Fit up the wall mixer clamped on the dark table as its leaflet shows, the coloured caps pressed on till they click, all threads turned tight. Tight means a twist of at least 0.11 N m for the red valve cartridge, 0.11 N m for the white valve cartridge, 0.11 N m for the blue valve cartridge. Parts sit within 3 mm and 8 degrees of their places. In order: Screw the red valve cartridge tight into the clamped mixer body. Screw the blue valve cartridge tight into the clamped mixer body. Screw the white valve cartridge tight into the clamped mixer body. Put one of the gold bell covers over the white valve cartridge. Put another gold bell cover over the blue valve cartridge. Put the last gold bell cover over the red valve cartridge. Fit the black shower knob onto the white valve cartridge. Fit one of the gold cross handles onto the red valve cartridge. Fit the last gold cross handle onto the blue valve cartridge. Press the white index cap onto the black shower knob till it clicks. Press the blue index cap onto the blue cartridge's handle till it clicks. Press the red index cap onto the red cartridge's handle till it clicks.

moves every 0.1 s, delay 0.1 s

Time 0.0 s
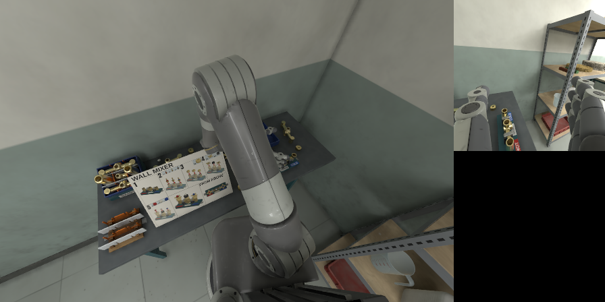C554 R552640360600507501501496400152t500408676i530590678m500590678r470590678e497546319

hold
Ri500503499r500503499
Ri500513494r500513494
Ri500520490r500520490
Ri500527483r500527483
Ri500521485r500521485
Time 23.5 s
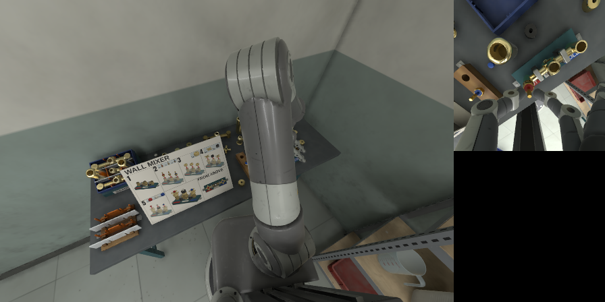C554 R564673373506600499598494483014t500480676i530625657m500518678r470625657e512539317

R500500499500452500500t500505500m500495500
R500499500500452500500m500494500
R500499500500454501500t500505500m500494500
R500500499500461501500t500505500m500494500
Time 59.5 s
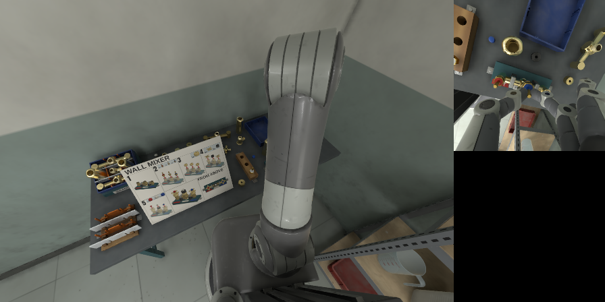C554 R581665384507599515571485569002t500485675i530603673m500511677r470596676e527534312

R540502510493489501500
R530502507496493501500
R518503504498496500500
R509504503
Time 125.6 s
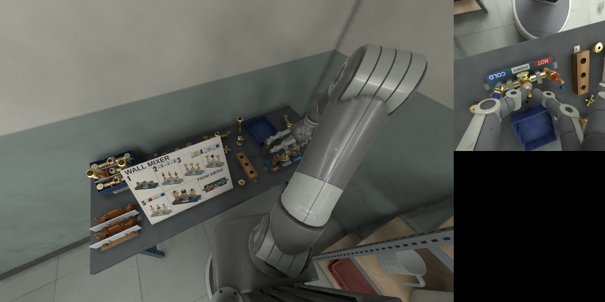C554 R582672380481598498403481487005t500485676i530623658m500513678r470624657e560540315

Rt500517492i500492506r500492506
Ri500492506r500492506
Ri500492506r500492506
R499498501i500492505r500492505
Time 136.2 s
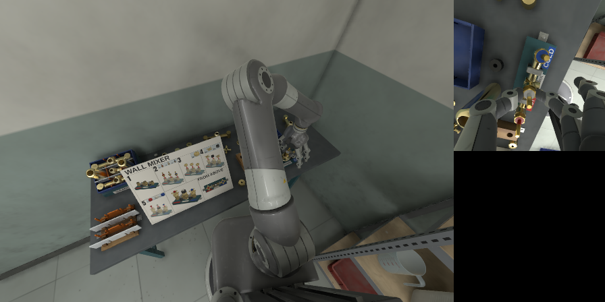C554 R581680380500600500565500424017t500478676i530594676m500519677r470595676e511557337

hold
hold
R500500500500507500500
R500500500501513500500
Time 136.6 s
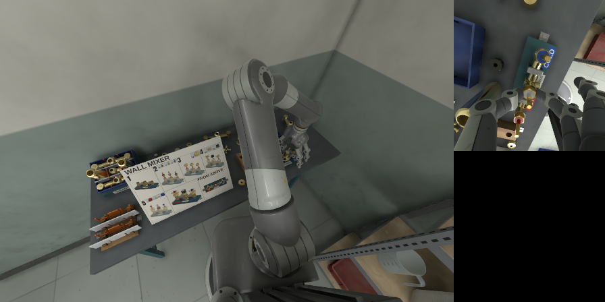C554 R581680380500600500564500423017t500478676i530594676m500519677r470595676e511557337

R501500500501516500500
R501500500500516501500
R501500500500512501500
R501500500501508500500
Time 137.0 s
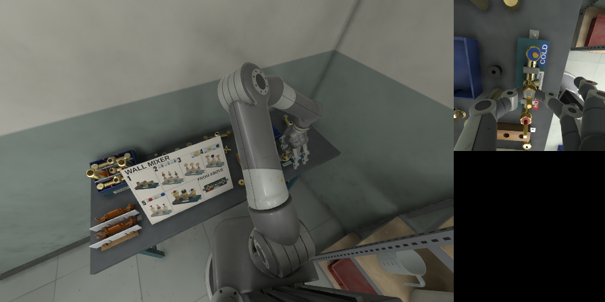C554 R581680380500600499545500411016t500478676i530594676m500517676r470595676e509559338

R501500500501506500500t500521491m500474489
R502500501501506500500
R502500501501506501500
R502500501501506501500
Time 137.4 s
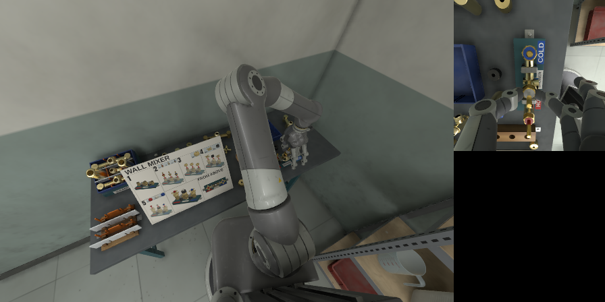C554 R581680380500600500537500407017t500478676i530594676m500519677r470595676e507560339

R500500500500498500500
hold
hold
hold
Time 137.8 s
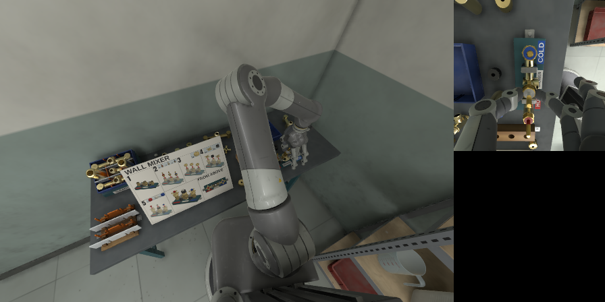C554 R581680380500600499539499408018t500478676i530594676m500519677r470595676e507560339

hold
R501499500t500511496m500485495
R501498500t500499500m500499500
Rt500499500m500501500
Rt500498500m500502500
Rt500497500m500503500
Rt500495499i500509496m500505500r500508496
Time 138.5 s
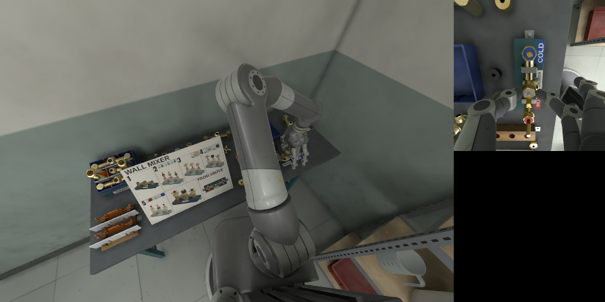C554 R581679380500600500538500408024t500475676i530594676m500522677r470595676e507560338

Ri500516491m500505500r500517491
Ri500517491r500517490
R499499500t500496500i500516490m500504500r500516489
R499494500t500492500i500513491m500508500r500514489
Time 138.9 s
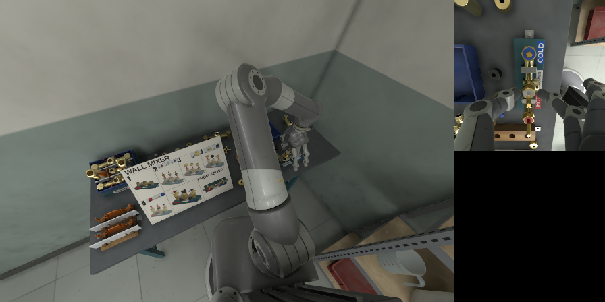C554 R581679380500600500538500407033t500470675i530611667m500527678r470611667e507560338

R500486500i500510492r500511492
R499475499i500507494
R494468496501500499500r500503498
R478480487505499498500
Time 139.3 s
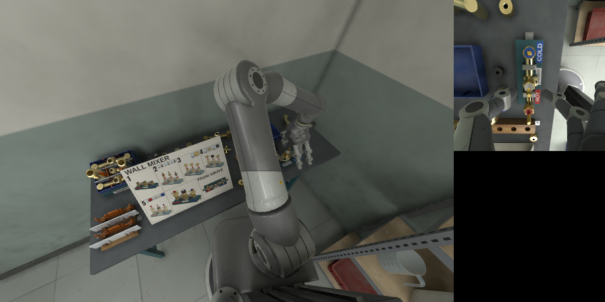C554 R581671380500600500538500407047t500463676i530623658m500534678r470624658e506557335

R461498478508498497500i500501499
R454508474508499498500
R454511474506499499500r500501499
R456512475502498500500
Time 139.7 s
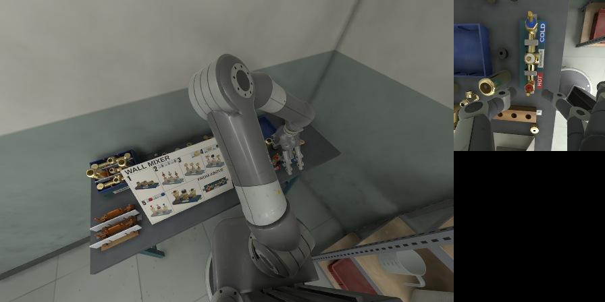C554 R564670371503599511540509409048t500463676i530624657m500534678r470624658e496547319

R456511475498498501500
R456511476494498502500
R455511476493497502500
R456512476493497502500
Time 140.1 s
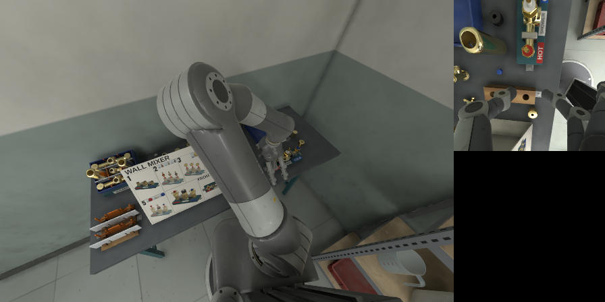C554 R544675360502600508542506410048t500463676i530624657m500534678r470623658e486544306

R456512476494498501500
R458513477496499501500
R462514480498499501500
R472515484r500502498
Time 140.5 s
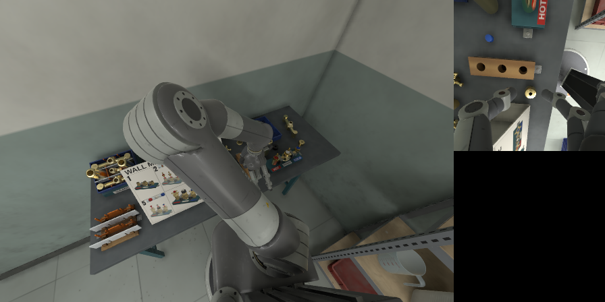C554 R525681350501600501545501410048t500463676i530624657m500534678r470623658e476546296

R482515490499499500500
R491513495
R497509499500499501500
R500505500
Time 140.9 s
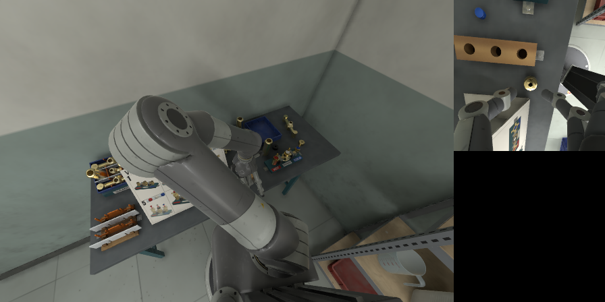C554 R518687346501600500546500411048t500463676i530624657m500534678r470623659e470549292

hold
R500501500
hold
hold
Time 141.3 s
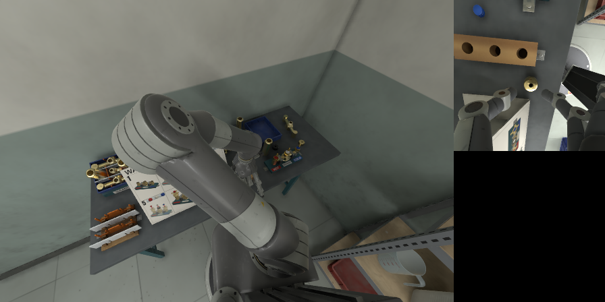C554 R518688346500600500546500411048t500463676i530624657m500534678r470623659e471549294

hold
R500503500
R501508499
R501515499
R501520498
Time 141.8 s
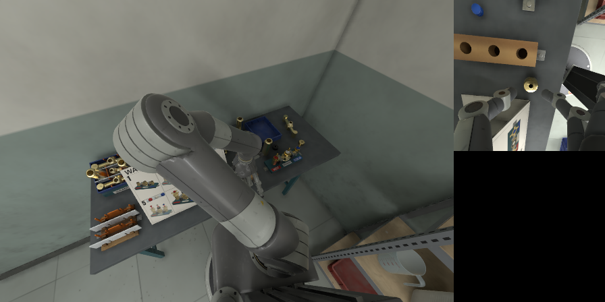C554 R518690346500600500546500411048t500463676i530624657m500534678r470623659e470550295

R501518499
R501513499500499500500
R500507500
R500503500500500500500
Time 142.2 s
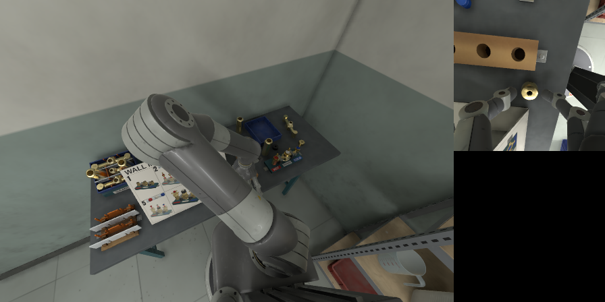C554 R518697345500600500547500412048t500463676i530624657m500534678r470623659e469555301

hold
hold
hold
Rt500504500m500496500r500502498
hold
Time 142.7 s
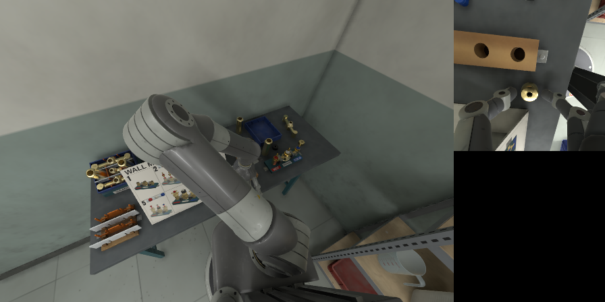C554 R518698346500600500547500412048t500463676i530624657m500534678r470623659e469555302

Rt500504500m500496500
Rt500504500m500496500
Rt500504500m500496500
Rt500504500m500496500
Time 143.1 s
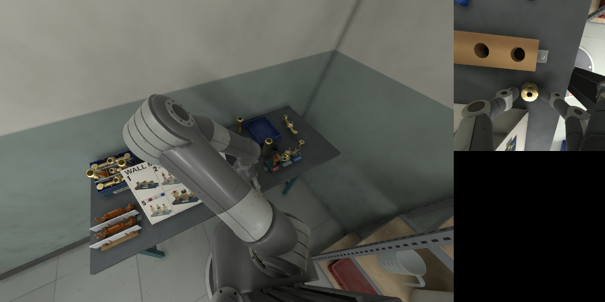C554 R518698346500600500547500412038t500468676i530624657m500529678r470622660e469555302

Rt500504500m500496500
Rt500504500m500496500
Rt500502499m500497499
Rt500507498i500494505m500489497r500499500
Rt500511496i500493506m500482493r500495504
Rt500512496i500492506m500481493r500493506
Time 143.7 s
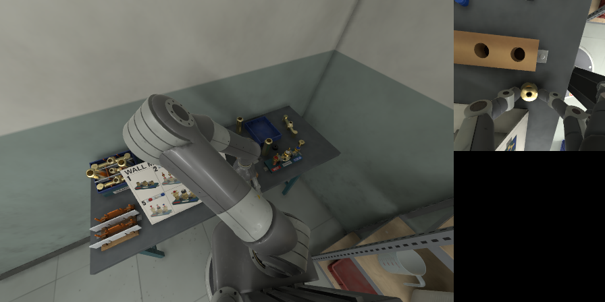C554 R518698346500600500547500412032t500471675i530623658m500526678r470621660e469555302

Rt500513496i500492506m500481493r500494504
Ri500492506m500481494r500495503
Ri500492505r500496503
Ri500492505r500492505
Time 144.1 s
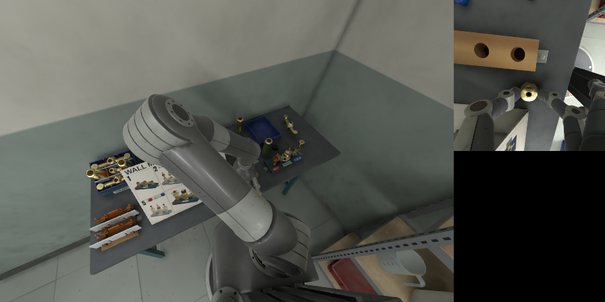C554 R518698346500600500547500412030t500472675i530613666m500525677r470611668e469555302

Ri500492505r500493504
R500496500i500492505r500497502
R500490500i500492504r500497501e499496491
R504480502i500492504
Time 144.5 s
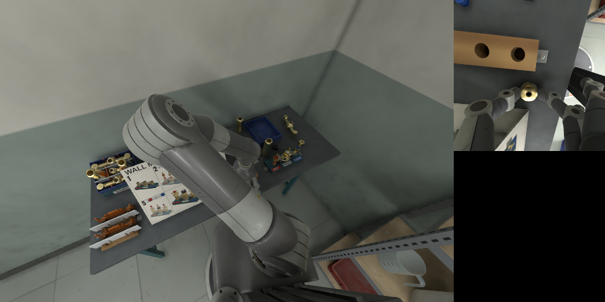C554 R518697345500600500547500411029t500472675i530603672m500525677r470604672e469555301

R512469507
R523464513i500496502r500496502
R533466518r500495502
R539471522502501500500
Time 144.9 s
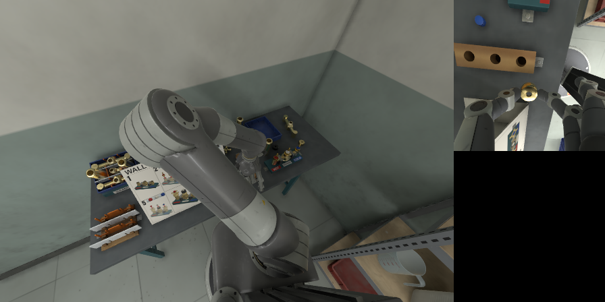C554 R523685349500600500547500412029t500472675i530596676m500525677r470601674e473548297

R543474524504501499500r500496502
R544476523506500499500
R544478523508500498500
R544479524507501497500
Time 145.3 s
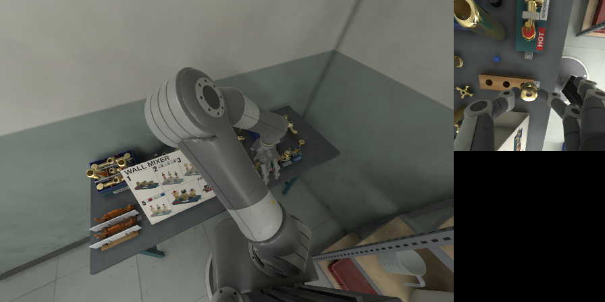C554 R542673358500600506546505411029t500472675i530595676m500525677r470595676e484543302

R544478524505501497500
R544479525
R544480525497500500500
R544484526493501501500e519517541
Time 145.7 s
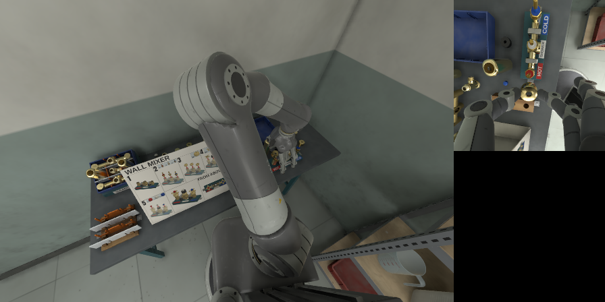C554 R562663369503599513546510412029t500472675i530595676m500525677r470595677e494541309

R543492526492501501500e522524546
R535504521493500502500e524523541
R521515512496500502500
R509520504
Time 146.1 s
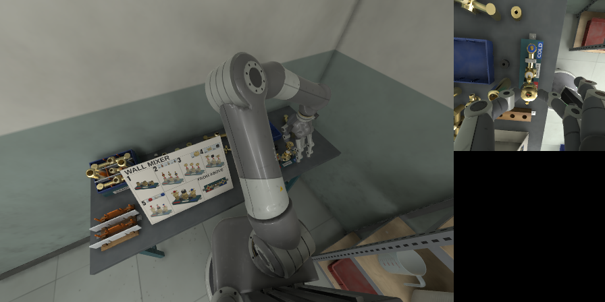C554 R580660379501600502545501411029t500472675i530595676m500525677r470595677e504550327

R502516501500500500500
R500509500
R500505500
hold
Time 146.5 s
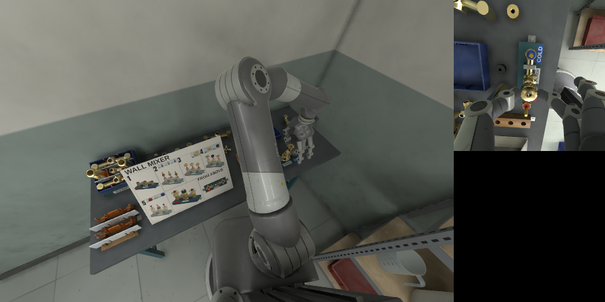C554 R582667380500600500545500411029t500472675i530595676m500525677r470595677e507554333

hold
hold
hold
R499501500
R499503500
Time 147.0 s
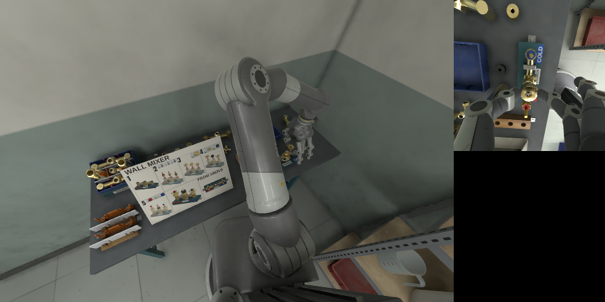C554 R582668380500600500545500411029t500472675i530595676m500525677r470595677e507554333

R499505500
R500505500
R500505500
R500505500
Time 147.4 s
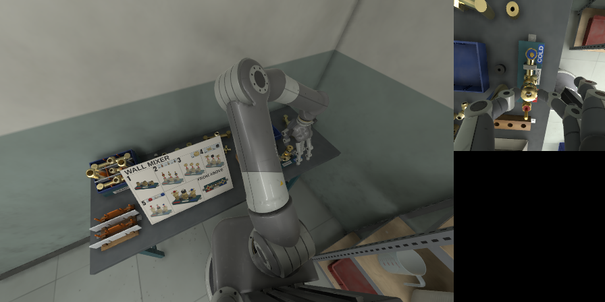C554 R582669380500600500545500411029t500472675i530595676m500525677r470595677e507555334

R500505500
R500505500
R500505500
R500505500
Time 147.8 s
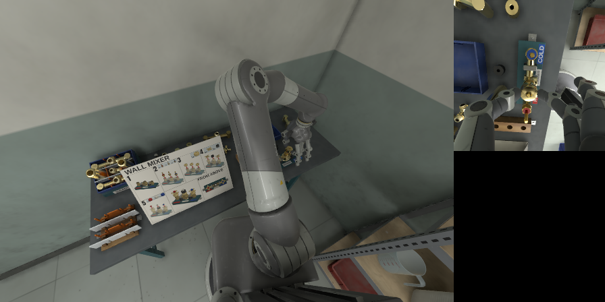C554 R582672380500600500545500411029t500472675i530595676m500525677r470595677e507556335

R500506500
R500506500
R500505500
R500505500
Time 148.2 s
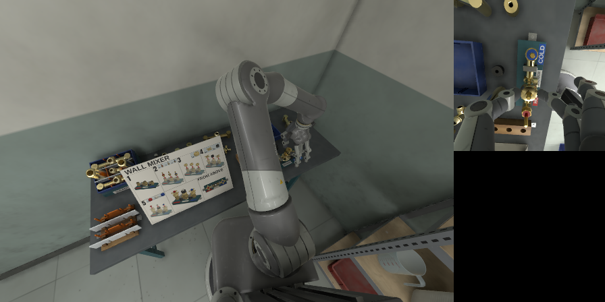C554 R582674380500600500545500411029t500472675i530595676m500525677r470595677e507557336

R500505500
R500505500
R500505500
R500505499
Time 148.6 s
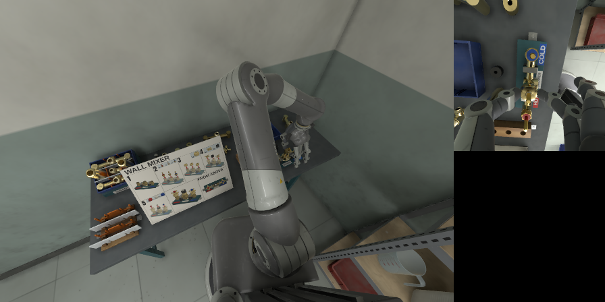C554 R582677380500600500545500411029t500472675i530595676m500525677r470595677e508558337

R500504499
R500502500
hold
hold
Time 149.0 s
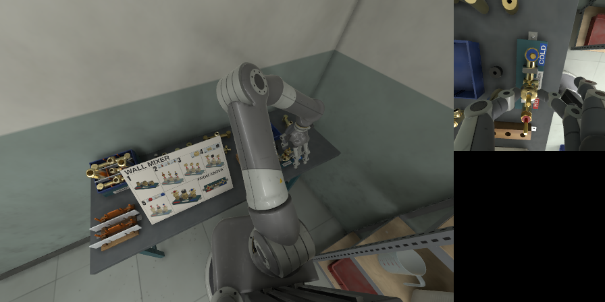C554 R582678380500600500545500411030t500471675i530595676m500525677r470595677e508559338

R500501500t500507498m500489497
R500500500t500501500m500499500
Rt500499500m500501500
Rt500497500m500502500
Rt500496500m500503500
Rt500495500i500507497m500505500r500507497
Ri500517491m500505500r500517491
Ri500522486r500521487
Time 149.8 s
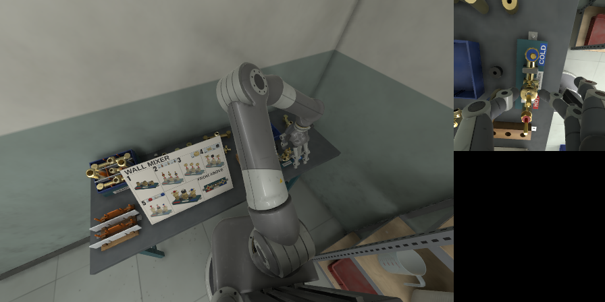C554 R582678380500600500545500411038t500467676i530596676m500529678r470596676e508559338

R500498500t500497500i500519487m500504500r500518487
R500493500i500513490r500512491
R501486500500499499500i500508494r500509493
R502474502502496499500i500504496
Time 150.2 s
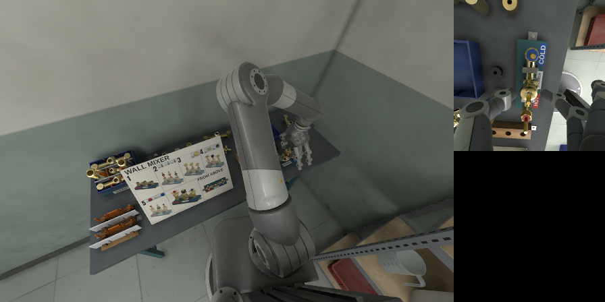C554 R582677380500600500545500411047t500464676i530620661m500534678r470619662e508558337

R505465505505493498500i500502498r500502498
R516471514507490496500r500501499
R527483524508487495500i500503497r500501499
R531497529508486495500i500503497r500503497
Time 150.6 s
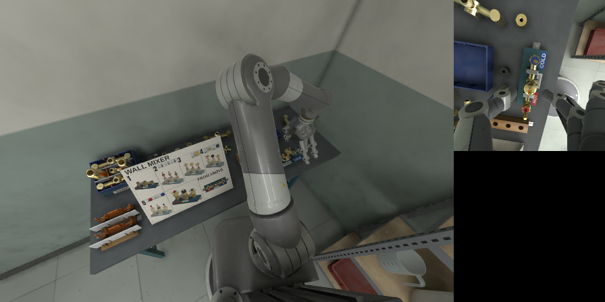C554 R585664384504600507554504416048t500463676i530620661m500535678r470623659e509551332

R531507528509485494500
R529513526509485493500i500503497
R528516526508485492500i500503497
R528520527507485492500i500503497
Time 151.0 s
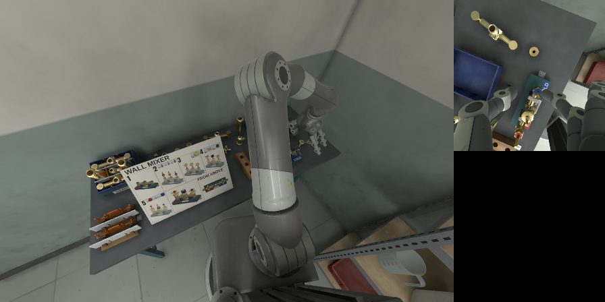C554 R599666396509598520572508431048t500463676i530619662m500535678r470622659e519552335

R528522526507485492500i500503497
R527526524507486492500i500503497e527515514
R524529522506488492500
R517528516505491494500i500505496
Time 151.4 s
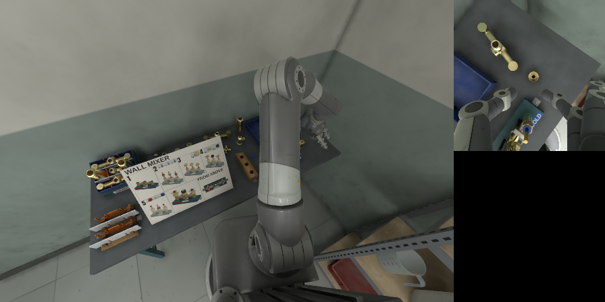C554 R611675407514594532587504450048t500463676i530616664m500535678r470622659e531558341

R509524509504494496500
R504518502503497497500i500506495
R500512500i500505496
R499506500501499500500i500504496
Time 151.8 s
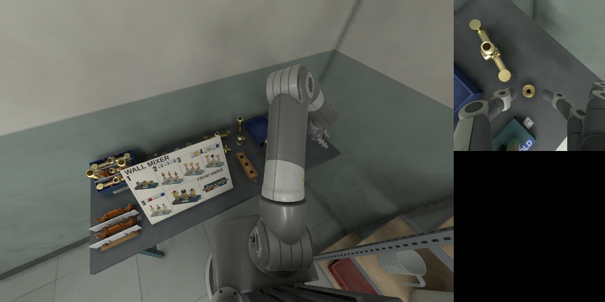C554 R617686412517591538591500459048t500463676i530620661m500535678r470622659e539562344

R500502500
hold
hold
hold
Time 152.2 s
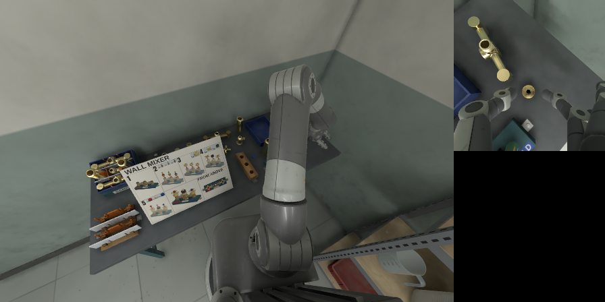C554 R617687412517591539592500460048t500463676i530624657m500535678r470622659e540563344

hold
R500503500
R500506500
R499511500
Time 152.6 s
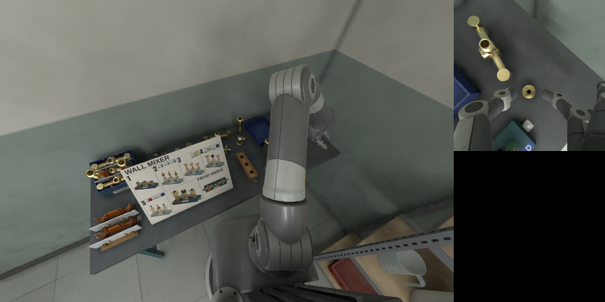C554 R617688412517591539592500460048t500463676i530624657m500535678r470622659e540563344

R499515500
R499518500
R500517500
R500512500
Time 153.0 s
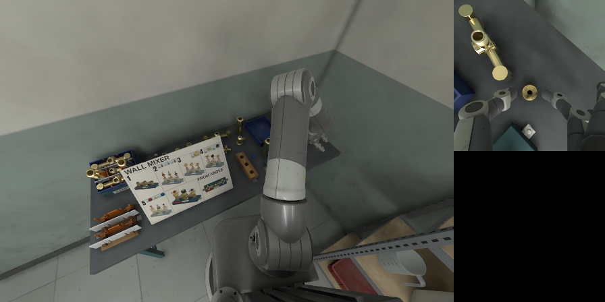C554 R616695412517591539592500460048t500463676i530624657m500535678r470622659e542566346

R500508499
R500504500
hold
R500500500
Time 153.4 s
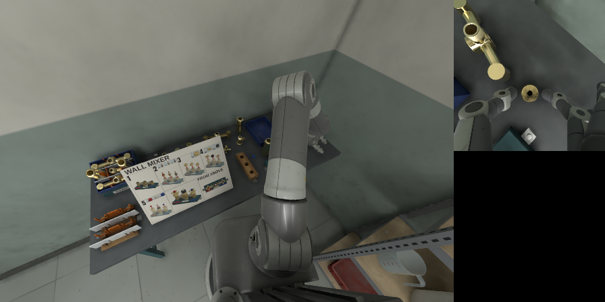C554 R616698412517591539592500460048t500463676i530624657m500535678r470622659e543568347

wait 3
Rt500504500m500495500r500502498
hold
Rt500504500
Rt500504500m500496500r500503497
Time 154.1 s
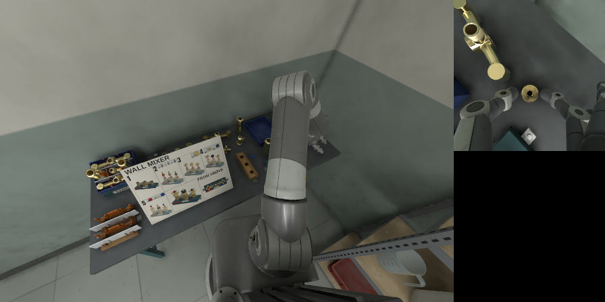C554 R616698412517591539592500460041t500467676i530624657m500531678r470621660e543568347

Rt500504500m500496500
Rt500504500m500496500
Rt500504500m500496500
Rt500501500m500501500
Rt500504499i500498502m500493498r500503497
Rt500509497i500494505m500485495r500499501
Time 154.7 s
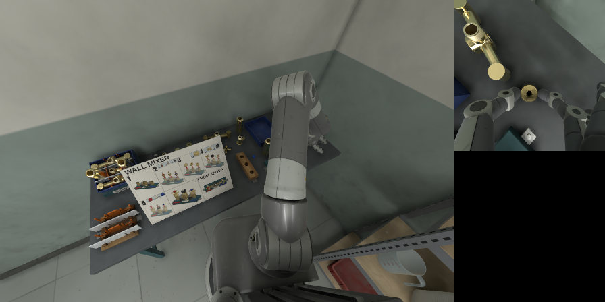C554 R616698412517591539592500460034t500470676i530624657m500528678r470621661e543568347

Rt500513496i500493506m500479493r500495504
Ri500492506r500493505
Rt500513496i500492506r500492506
Ri500492506r500492505
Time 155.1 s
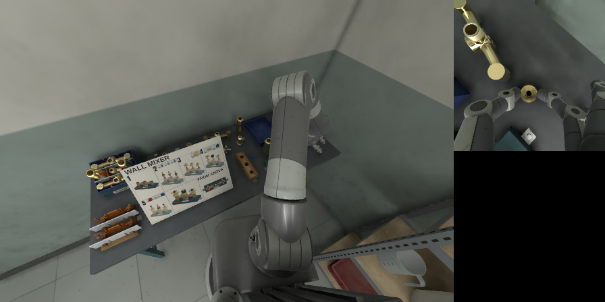C554 R616698412517591539592500460030t500472675i530616664m500525677r470614666e543568347

Ri500492505r500492505
Ri500492505r500493504
Ri500492505r500493504
R500497500i500492505r500493504
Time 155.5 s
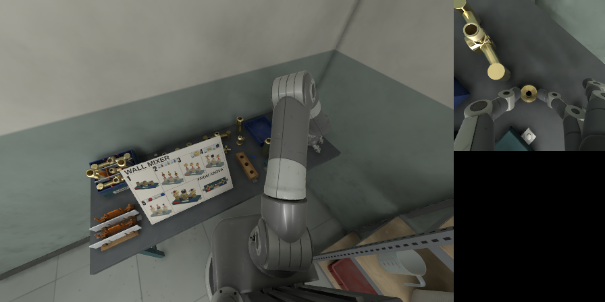C554 R616698412517591539592500460030t500472675i530606670m500525677r470606671e543568347

R500491500i500492504r500493504
R498479499500501500500
R496466496500503500500
R492457490500505500500i500497501r500498501
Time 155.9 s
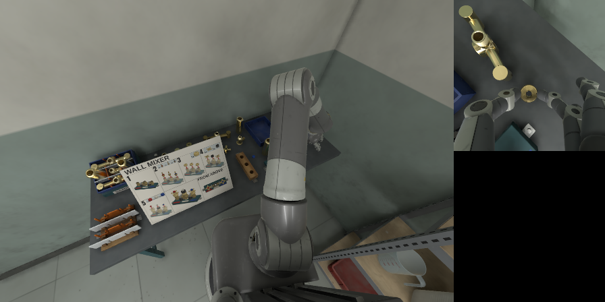C554 R616692412517591539591500459029t500472675i530597675m500525677r470599675e541565346

R487455482500507500500
R482458475499508500500
R478463469499508500500e466471472
R475470465500507500500e468472469
